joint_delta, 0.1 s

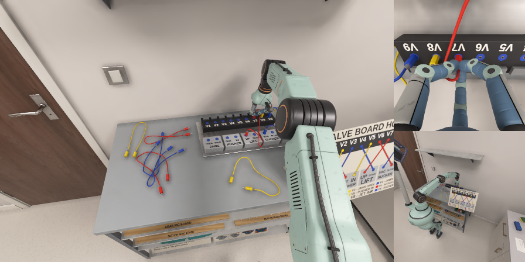R joints 14 58 39 3 71 -78, 677 -166 942, 10 0 -100, 45 89 4, 0, tips 0 -8 146, 6 4 145, -6 7 146. Torso joints 274. Base. Camera 51 202 1523, 67 -7 -73, -10 -99 0

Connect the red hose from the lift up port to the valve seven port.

R499506492498503501519t500518488i479488483m523484481 B500500500
